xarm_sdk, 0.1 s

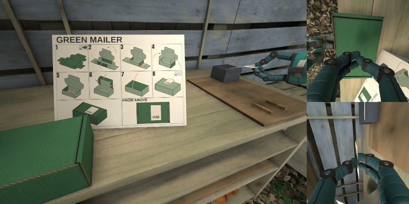R 489 -548 943, 98 0 -20, -20 -1 -98, 0, tips 0 -7 145, 12 5 146, -12 6 146. L 431 188 953, 9 0 -100, 100 3 9, 0, tips 0 5 145, 12 -3 146, -12 -5 146. Base. Head -20 30. Camera 193 -31 1059, 81 -30 -50, -34 -94 0
right.set_servo_cartesian([489.1, -548.0, 943.1, -101.5, -0.4, -89.7])
right.set_gripper_position(0)
right.move_thumb(0.0, -7.2, 144.7)
right.move_index(11.5, 5.2, 146.1)
right.move_middle(-11.5, 5.7, 146.0)
left.set_servo_cartesian([431.4, 187.9, 952.6, 174.6, 0.1, 91.4])
left.set_gripper_position(0)
left.move_thumb(0.0, 5.4, 144.9)
left.move_index(11.5, -3.1, 146.2)
left.move_middle(-11.5, -4.7, 146.0)
base.move(0.0, 0.0, 0.0)
head.move(-20.0, 30.1)

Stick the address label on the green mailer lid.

right.set_servo_cartesian([489.1, -548.1, 943.0, -101.5, -0.4, -89.7])
right.move_thumb(0.0, 4.6, 138.9)
right.move_index(11.5, -3.7, 141.8)
right.move_middle(-11.5, -2.2, 142.4)
left.set_servo_cartesian([431.2, 188.0, 952.7, 174.6, 0.1, 91.4])
left.move_thumb(0.0, 3.4, 143.7)
left.move_index(11.5, -1.4, 145.4)
left.move_middle(-11.5, -3.5, 145.9)
base.move(-16.4, 33.6, 0.1)
